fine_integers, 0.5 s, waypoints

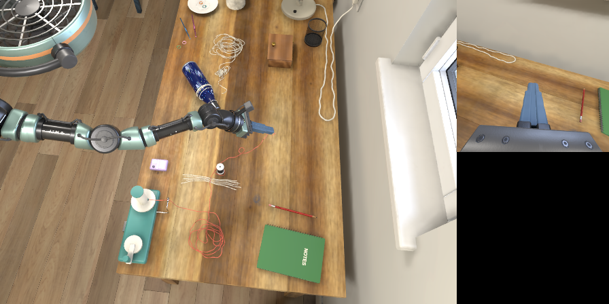R 470 662 942, 41 71 -58, 86 -50 0, 0. Camera 839 192 1954, -35 27 -90, 63 78 -1
46986,66200,94181,-21172,-12209,-10991,0

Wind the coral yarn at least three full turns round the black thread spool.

47047,66177,95131,-21147,-12143,-11003,113
